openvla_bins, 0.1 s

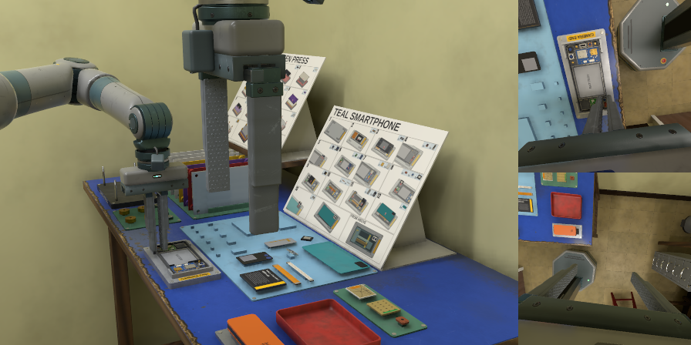R -20 24 573, 1 97 25, 35 23 -91, 128. L -210 149 1238, 2 97 25, -91 12 -40, 11. Base. Camera 1285, -2 -97 -25

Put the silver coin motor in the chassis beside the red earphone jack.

128 128 128 128 128 128 255 128 128 128 128 128 128 45 128 128 128
